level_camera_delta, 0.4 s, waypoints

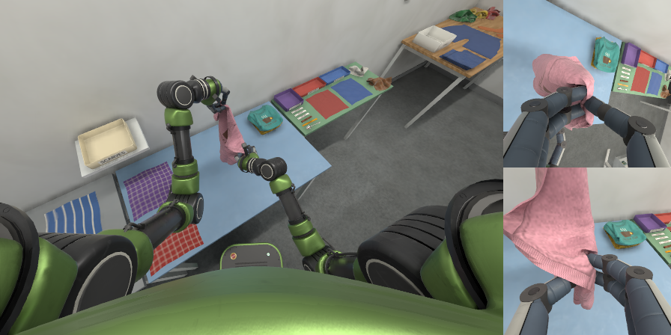R -33 671 450, -19 53 83, 93 -17 32, 0, tips 0 -4 141, 12 7 145, -12 8 145. L -114 492 550, 20 86 47, 68 -47 56, 0, tips 0 5 141, 12 -7 145, -12 -7 144. Base. Camera 1774, 0 88 48, 100 0 0

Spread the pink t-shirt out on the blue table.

R562462526495503482500t500512494i500488495m500488495 L536522571503507508500t500488494i500512495m500511495 B500501500
